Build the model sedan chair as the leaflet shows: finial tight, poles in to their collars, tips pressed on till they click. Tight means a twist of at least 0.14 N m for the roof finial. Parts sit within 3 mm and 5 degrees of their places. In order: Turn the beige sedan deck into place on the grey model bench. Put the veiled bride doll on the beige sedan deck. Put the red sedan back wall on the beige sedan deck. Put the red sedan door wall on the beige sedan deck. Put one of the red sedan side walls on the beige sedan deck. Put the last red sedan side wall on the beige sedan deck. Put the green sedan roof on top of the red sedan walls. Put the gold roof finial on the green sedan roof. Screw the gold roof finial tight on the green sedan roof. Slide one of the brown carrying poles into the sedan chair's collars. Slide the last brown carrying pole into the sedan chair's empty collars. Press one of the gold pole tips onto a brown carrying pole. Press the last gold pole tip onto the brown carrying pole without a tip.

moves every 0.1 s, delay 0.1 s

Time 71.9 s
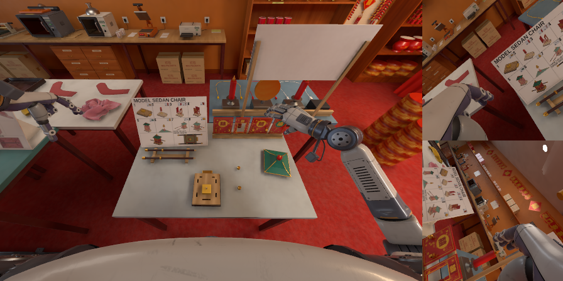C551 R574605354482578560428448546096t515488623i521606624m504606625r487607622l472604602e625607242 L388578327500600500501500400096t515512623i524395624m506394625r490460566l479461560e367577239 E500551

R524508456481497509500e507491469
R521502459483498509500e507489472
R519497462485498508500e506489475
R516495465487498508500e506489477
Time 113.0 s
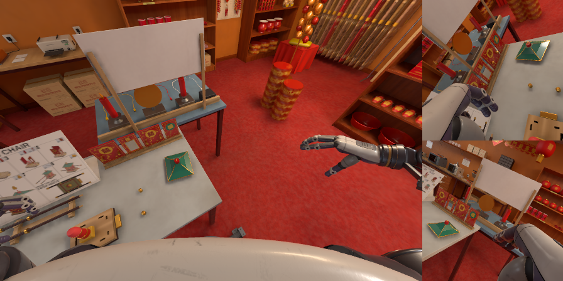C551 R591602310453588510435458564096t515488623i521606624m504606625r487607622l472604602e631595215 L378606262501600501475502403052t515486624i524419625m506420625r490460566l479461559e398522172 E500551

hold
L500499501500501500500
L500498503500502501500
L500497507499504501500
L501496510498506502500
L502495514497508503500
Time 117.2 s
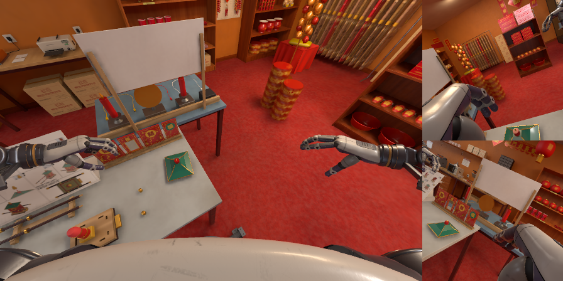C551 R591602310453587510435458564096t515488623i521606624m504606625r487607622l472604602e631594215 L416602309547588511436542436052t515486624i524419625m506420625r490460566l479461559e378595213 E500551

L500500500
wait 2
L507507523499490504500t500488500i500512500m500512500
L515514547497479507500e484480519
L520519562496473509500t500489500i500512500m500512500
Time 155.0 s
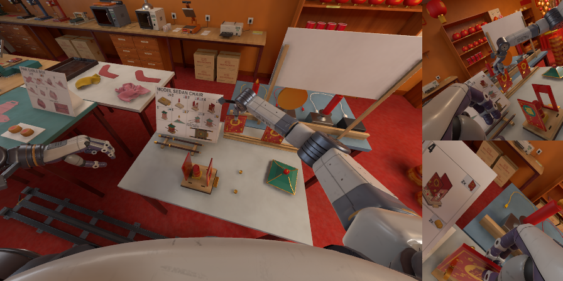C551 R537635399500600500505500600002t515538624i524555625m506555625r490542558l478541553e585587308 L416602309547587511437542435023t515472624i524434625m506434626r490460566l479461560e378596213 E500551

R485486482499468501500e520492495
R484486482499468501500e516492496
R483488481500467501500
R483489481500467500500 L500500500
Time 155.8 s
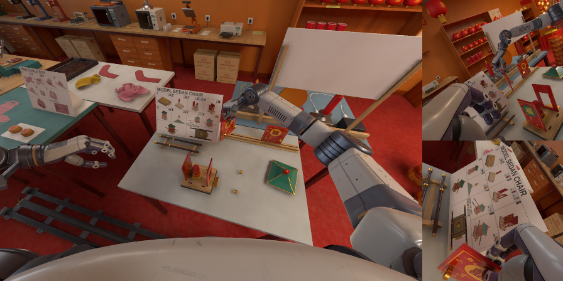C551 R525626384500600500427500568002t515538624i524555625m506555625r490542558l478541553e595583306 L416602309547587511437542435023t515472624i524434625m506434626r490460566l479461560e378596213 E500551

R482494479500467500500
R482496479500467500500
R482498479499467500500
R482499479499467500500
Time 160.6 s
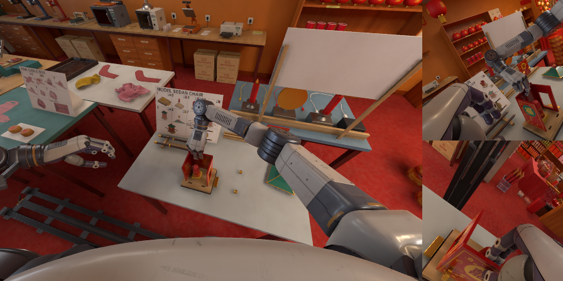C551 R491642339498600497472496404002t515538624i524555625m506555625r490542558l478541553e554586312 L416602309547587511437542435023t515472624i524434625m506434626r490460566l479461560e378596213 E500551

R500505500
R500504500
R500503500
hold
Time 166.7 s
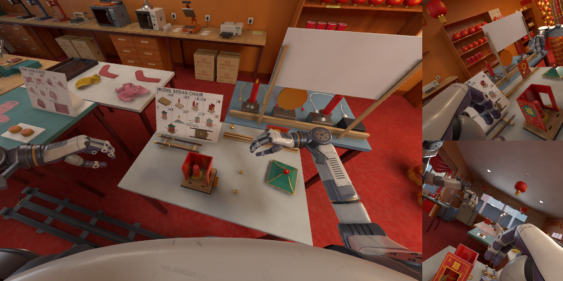C551 R555617327430571495430433522023t514528625i524566626m506566625r490540566l479539559e611618250 L416602309547587511437542435023t515472624i524434625m506434626r490460566l479461560e378596213 E500551

R554494479492519494500
R550490479493518493500
R544488480494515493500
R538485482495513493500e520478466
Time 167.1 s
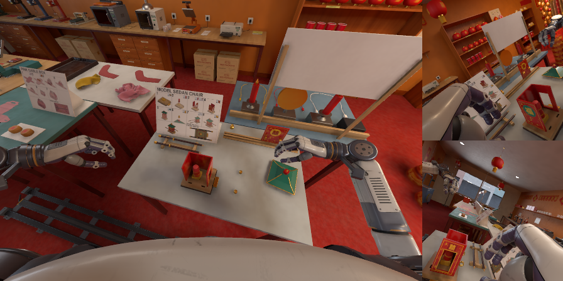C551 R575614320436577504432442545023t514528625i524566626m506566625r490540566l479539559e620612232 L416602309547587511437542435023t515472624i524434625m506434626r490460566l479461560e378596213 E500551

R531485483496511493500e518477470
R526484485496510493500e517476474
R521484487497508493500e514478478
R517484489497507494500e512479482
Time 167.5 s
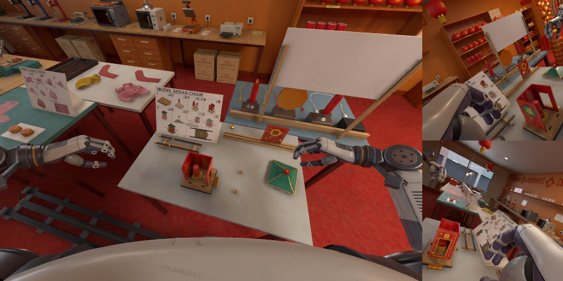C551 R585609314444582508435450556023t514528625i524566626m506566625r490540566l479539559e625605223 L416602309547587511437542435023t515472624i524434625m506434626r490460566l479461560e378596213 E500551

R512486491498505494500e510482486
R509488493498504495500e508484488
R506491494499503496500e507487491
R504492496499502498500e505490493
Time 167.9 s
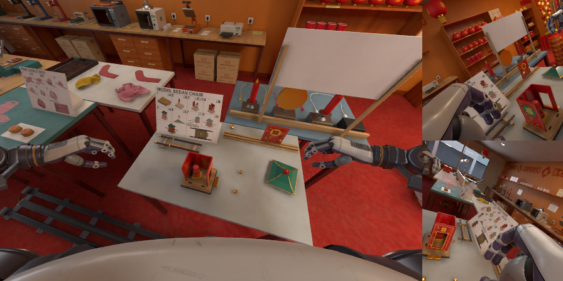C551 R590604311451587510435456562023t514528625i524566626m506566625r490540566l479539559e629598217 L416602309547587511437542435023t515472624i524434625m506434626r490460566l479461560e378596213 E500551

R503495497500501498500e503493496
R502497499500501499500
hold
R500500500
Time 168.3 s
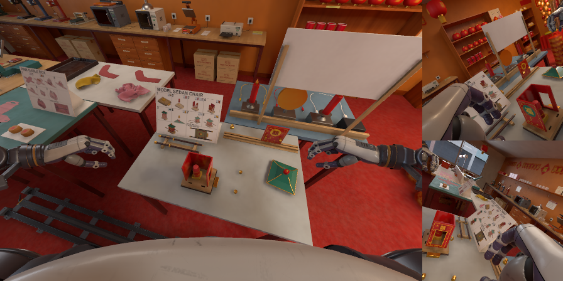C551 R591602310453588510435458563023t514528625i524566626m506566625r490540566l479539559e631595215 L416602309547587511437542435023t515472624i524434625m506434626r490460566l479461560e378596213 E500551

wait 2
B499498499
B497491495
B494480488
B491467481
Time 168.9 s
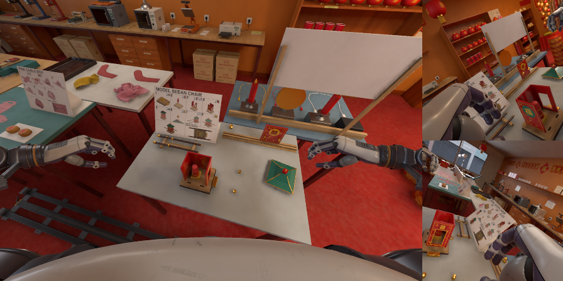C552 R592602310453588510435458564023t514528625i524566626m506566625r490540566l479539559e632595214 L416602309548587511437542435023t515472624i524434625m506434626r490460566l479461560e380596213 E500551

B489456475
B487446471
B486440467
B487436465
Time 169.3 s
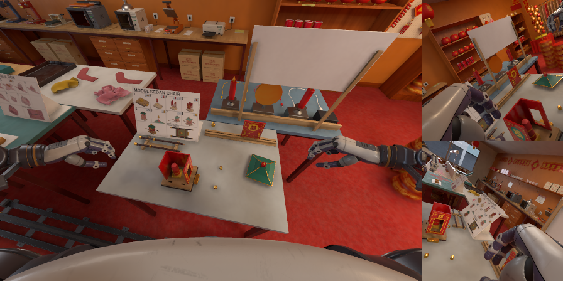C552 R591602310453588510435458564023t514528625i524566626m506566625r490540566l479539559e628595217 L416602309547587511437542435023t515472624i524434625m506434626r490460566l479461560e375596212 E500551

B489434463
B491435464
B493438465
B495444469
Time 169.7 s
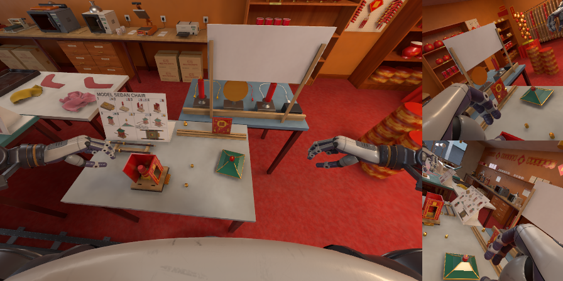C551 R591602310453587511436457564023t514528625i524566626m506566625r490540566l479539559e627595217 L416602309547588511437542435023t515472624i524434625m506434626r490460566l479461560e375596212 E500551

B496453474
B498463480
B500475486
B500488493
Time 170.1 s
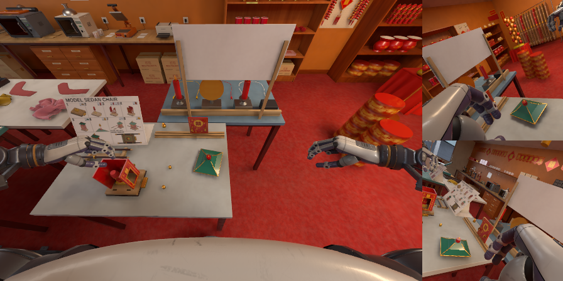C551 R591602310452587511436457563023t514528625i524566626m506566625r490540566l479539559e628595216 L416602309547588511436542435023t515472624i524434625m506434626r490460566l479461560e376596213 E500551

hold
hold
hold
hold
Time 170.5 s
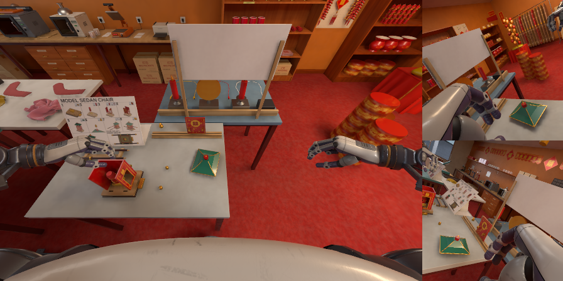C551 R592602310453588510435458564023t514528625i524566626m506566625r490540566l479539559e631595215 L416602309547587511437542435023t515472624i524434625m506434626r490460566l479461560e379596213 E500551

hold
hold
hold
hold
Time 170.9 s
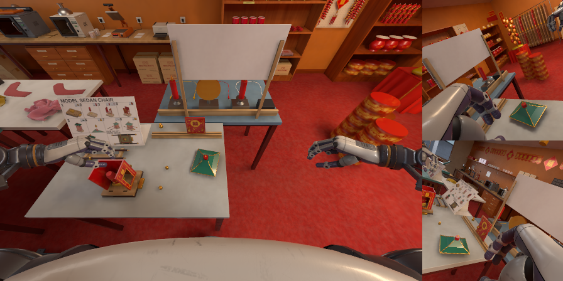C551 R591602310453587510436458564023t514528625i524566626m506566625r490540566l479539559e630595215 L416602309547588511437542435023t515472624i524434625m506434626r490460566l479461560e378596213 E500551

hold
hold
L515506520499495503500
L528512541498490506500
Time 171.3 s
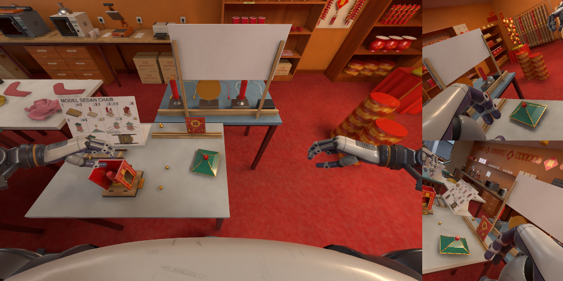C551 R591602310453588510435458564023t514528625i524566626m506566625r490540566l479539559e631595215 L416602309547588511437542435023t515472624i524434625m506434626r490460566l479461560e378596213 E500551

L536515553498487508500
L536515554498486508500
L533513547498488507500
L528511540499489506500e493485545
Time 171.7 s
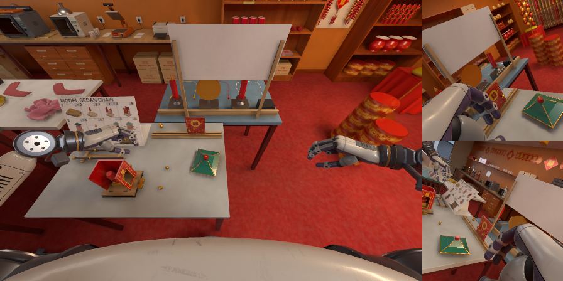C552 R591602310453588510435458564023t514528625i524566626m506566625r490540566l479539559e631595215 L429608328536592514444533424023t515472624i524434625m506434626r490460566l479461560e371587226 E500551

L525510537499489505500e507512543
L528511542498488505500e521535549
L532513548497488506500e532543557
L536514554497487506500
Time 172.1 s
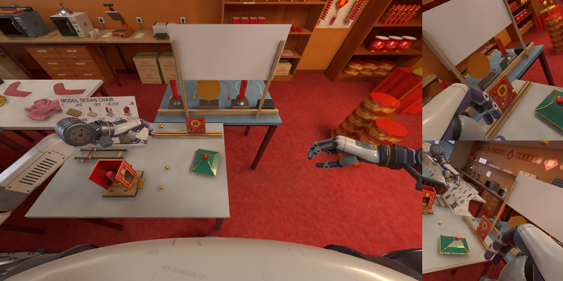C551 R591602310453588510435458564023t514528625i524566626m506566625r490540566l479539559e631595215 L439613344527595515454527415023t515472624i524434625m506434626r490460566l479461560e372588245 E500551

L538515555496486507500
L539515556496485507500
L538515555496486507500
L538515555495486507500
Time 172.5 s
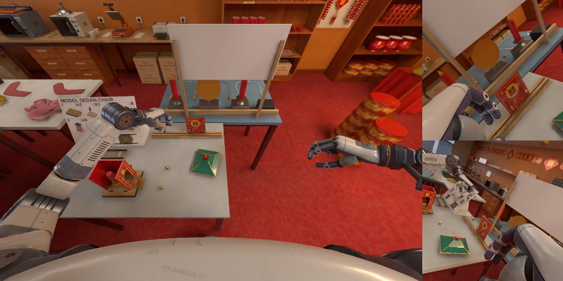C551 R591602310453588510435458564023t514528625i524566626m506566625r490540566l479539559e631595215 L454619368515598513470517406023t515472624i524434625m506434626r490460566l479461560e394603275 E500551

L538515555495486507500
L538516556494486506500
L538516556494486506500
L535517552495486505500
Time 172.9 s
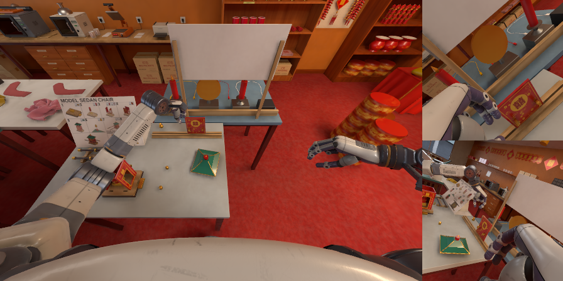C551 R591602310453588510435458564023t514528625i524566626m506566625r490540566l479539559e631595215 L466625386507600507484508402023t515472624i524434625m506434626r490460566l479461560e412604290 E500551

L532518547495488505500
L525519537496490504500
L518517527498493503500
L510515515499496501500
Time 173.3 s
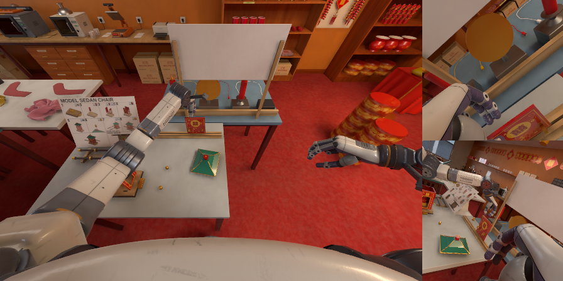C551 R591602310453588510435458564023t514528625i524566626m506566625r490540566l479539559e631595215 L476632403501600500499500400023t515472624i524434625m506434626r490460566l479461560e434596305 E500551

L504511507500498500500
L501506502
hold
hold
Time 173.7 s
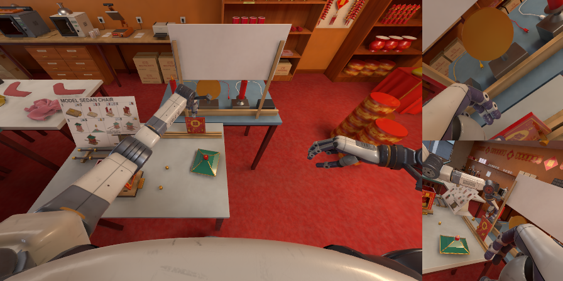C551 R591602310453588510435458564023t514528625i524566626m506566625r490540566l479539559e631595215 L478635406500600500501500400023t515472624i524434625m506434626r490460566l479461560e441593308 E500551

hold
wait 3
L498500499
hold
hold
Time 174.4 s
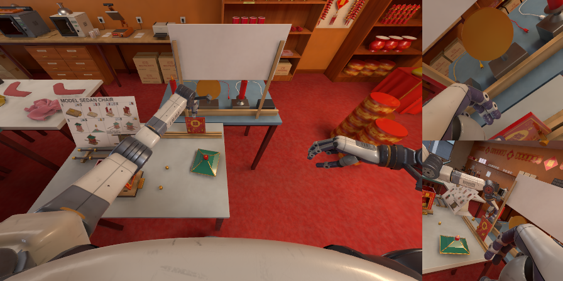C551 R591602310453587510436458564023t514528625i524566626m506566625r490540566l479539559e631595215 L478635406500600500501500400023t515472624i524434625m506434626r490460566l479461560e440594307 E500551

hold
L500508500
L500516500
L500521500
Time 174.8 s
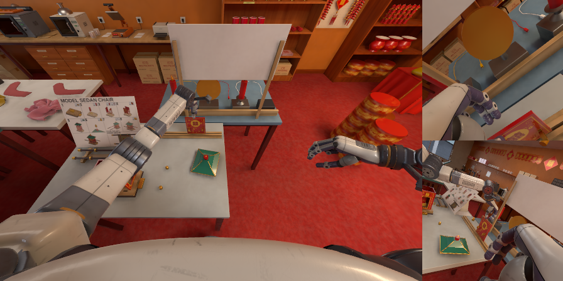C551 R591602310453587510436458564023t514528625i524566626m506566625r490540566l479539559e631595215 L478637406500600500501500400023t515472624i524434625m506434626r490460566l479461560e441594307 E500551

L500518500
L500516500
L500513499
L500508500
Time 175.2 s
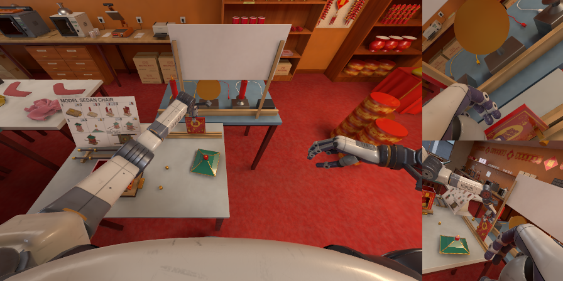C551 R591602310453588510435458564023t514528625i524566626m506566625r490540566l479539559e631595215 L478644406500600500501500400023t515472624i524434625m506434626r490460566l479461560e442596306 E500551

L500504500
hold
hold
Lt500496500i500505500m500506500
hold
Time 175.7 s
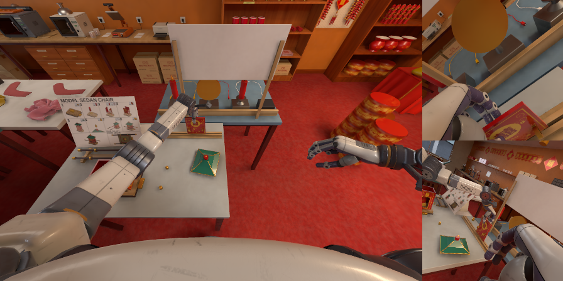C551 R591602310453588510435458564023t514528625i524566626m506566625r490540566l479539559e631595215 L478646406500600500501500400023t515472624i524434625m506434626r490460566l479461560e442596306 E500551

Lt500496500i500505500m500506500
Lt500497500i500505500m500506499
Lt500497500i500505500m500506500
Lt500497500i500505500m500506500
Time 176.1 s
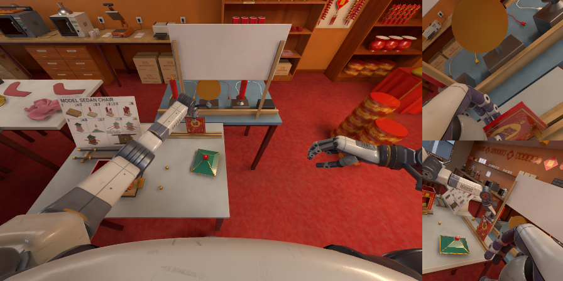C551 R591602310453588510435458564023t514528625i524566626m506566625r490540566l479539559e631595215 L478646406500600500501500400013t515468624i524439625m507441626r490460566l479461560e442596306 E500551

Lt500496500i500506500m500505500
Lt500496500i500506500m500504500
Lt500501500m500501499
Lt500496499i499501499m499503498r500500499l500500499
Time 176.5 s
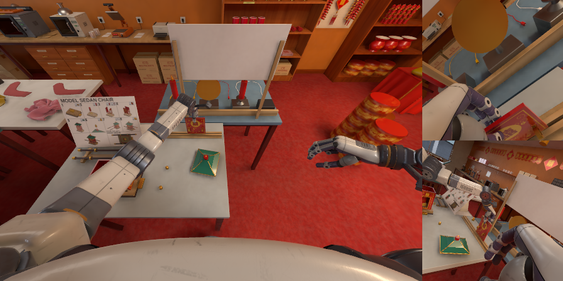C551 R591602310453588510435458564023t514528625i524566626m506566625r490540566l479539559e631595215 L478645406500600500501500400004t515465625i524447626m507447626r490460566l479461560e442596306 E500551

L500501500t501493498m499504498r500500497l500500497
Lt501491498i499501499l501500497
Li499502499m500504499r500500497
Lt500494498r500500497l501499498
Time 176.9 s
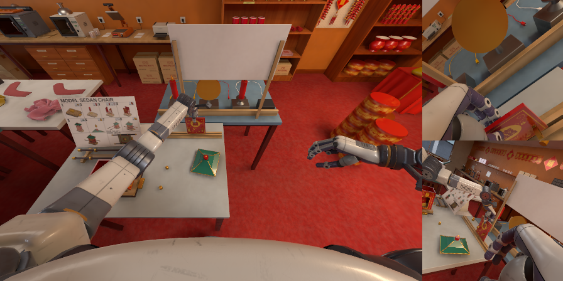C551 R591602310453587510436458564023t514528625i524566626m506566625r490540566l479539559e631595215 L478646406500600500501500400003t515465624i524447625m506447626r490460564l479461557e442596306 E500551

Lm500505498l500500498
Lr500500497l500500498
hold
L500499500t500493498r500499498l500499498
L500492500
L499483499
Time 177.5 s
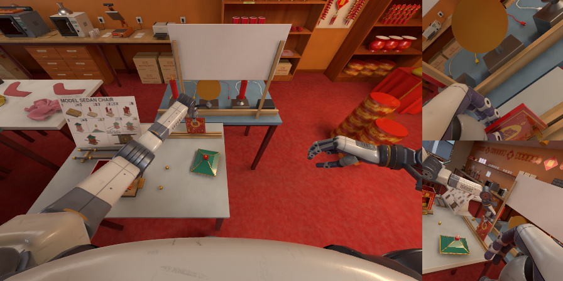C551 R591602310453587510436458564023t514528625i524566626m506566625r490540566l479539559e631595215 L478645406500600500501500400003t515465624i523447625m506448626r491459559l479460554e442596306 E500551

L494469493r499499499l500499499
L487459485
L479451476e464501494
L475448471499500500500e460498493
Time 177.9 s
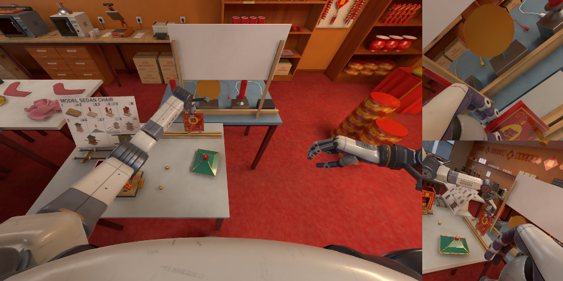C551 R591602310453587510436458564023t514528625i524566626m506566625r490540566l479539559e631595215 L475633402500600501501501400002t515465624i523447625m506448626r490458558l478459552e437597305 E500551

L472447467
L471446465
L470446464
L468448463
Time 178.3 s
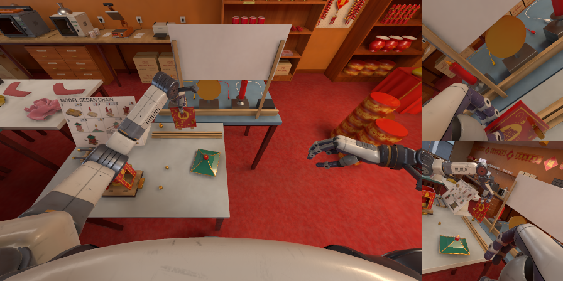C551 R591602310453587510436458564023t514528625i524566626m506566625r490540566l479539559e631595215 L465613389500600501501501400002t515465624i523447625m506448626r490458558l478459552e422596302 E500551

L466452461
L464457458
L461465455
L458473452
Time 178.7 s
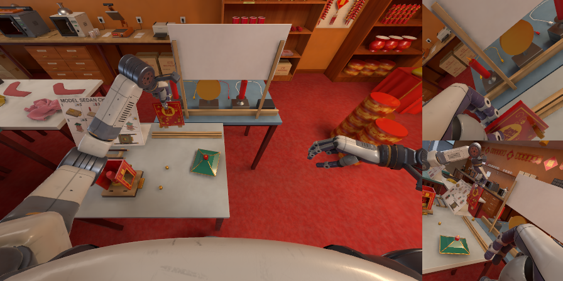C551 R591602310453587510436457564023t514528625i524566626m506566625r490540566l479539559e631595215 L452595374500600501501501400002t515465624i523447625m506448626r490458558l478459552e410593297 E500551

L455482448
L455490447e453497458
L454495446e445487447
L453498445e444483438
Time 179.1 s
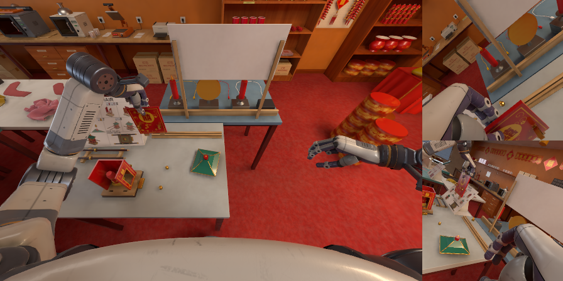C551 R591602310453587510436457564023t514528625i524566626m506566625r490540566l479539559e631595215 L435589354500600501501501400002t515465624i523447625m506448626r490458558l478459552e394593285 E500551

L453499445e453487433
L454500445e464492430
L457499449500500500500e473494431
L460499452e485503437
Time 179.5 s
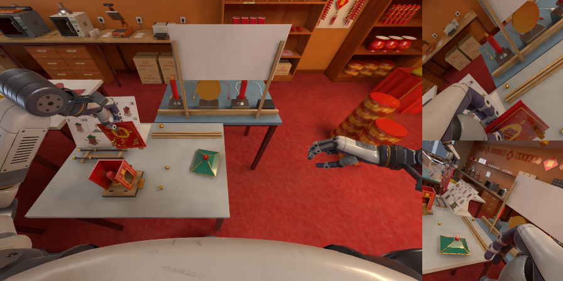C551 R591602310453587511436457564023t514528625i524566626m506566625r490540566l479539559e631595215 L418589333500600500501500400002t515465624i523447625m506448626r490458558l478459552e376588260 E500551

L460500453e501520446
L457504451e511529446
L457512451e516529442
L459522453e523532443
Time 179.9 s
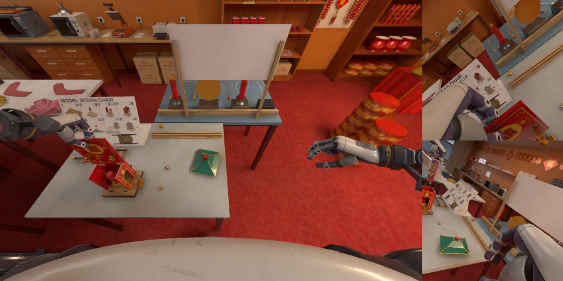C551 R591602310453587511436457564023t514528625i524566626m506566625r490540566l479539559e631595215 L402589315500600501501501400002t515465624i523447625m506448626r490458558l478459552e375594237 E500551

L466536460t499493498i500501500e533536449
L475549470
L484560482
L491566491
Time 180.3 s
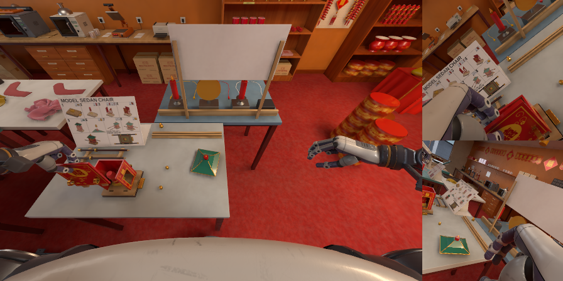C551 R591602310453587511436457564023t514528625i524566626m506566625r490540566l479539559e631595215 L391604301500600501501501400003t515465624i523446626m506448626r490458558l478459552e387608217 E500551

L496565498
L499559502
L500548507
L500536510
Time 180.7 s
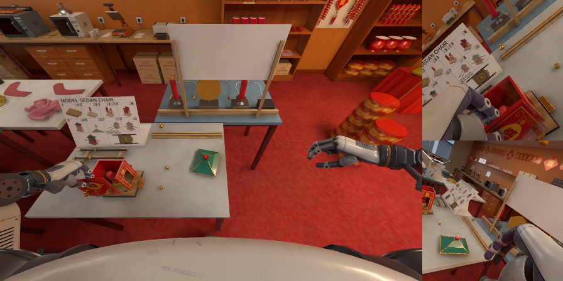C551 R591602310453588510436458564023t514528625i524566626m506566625r490540566l479539559e631595215 L389628300500600500501500400002t515465624i523446626m506448626r490458558l478459552e401616206 E500551

L500523510
L500513508
L500505505
hold
